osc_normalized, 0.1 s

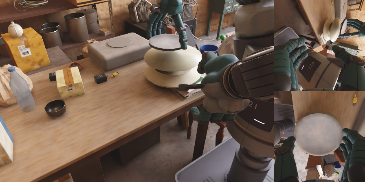R 121 -576 287, 2 0 -100, 10 -99 1, 202, tips 0 -120 232, 37 106 235, 0 113 235, -37 108 234. L 357 -92 319, -38 -67 -64, -31 -56 77, 109, tips 0 70 232, 37 -67 234, 0 -68 234, -37 -68 234. Camera 847 292 749, -41 -70 -58, -84 54 -5

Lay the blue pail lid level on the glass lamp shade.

[-0.068, -0.008, -0.041, 0.000, 0.000, 0.000, -0.88, 0.000, 0.000, 0.000, 0.000, 0.000, 0.000, 0.000, 0.000, 0.000, 0.000, 0.000, 0.000, 0.000, 0.000, 0.000, 0.000, 0.000, 0.000, -0.09, 0.000, 0.000, 0.000, 0.000, 0.000, 0.000, 0.000, 0.000, 0.000, 0.000, 0.000, 0.000]
